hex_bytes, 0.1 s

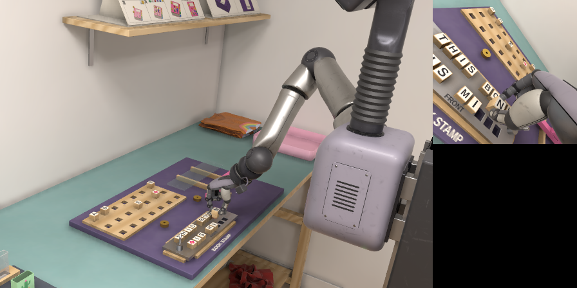R 69 643 1176, 0 100 0, -88 -1 48, 7, tips 12 26 104, 13 52 105, 5 38 53, -8 35 48. Base. Camera 726, 4 36 93, 99 -11 0

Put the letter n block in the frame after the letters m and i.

7FF801804800800800FFF800800800800800800800800800800800800800800800
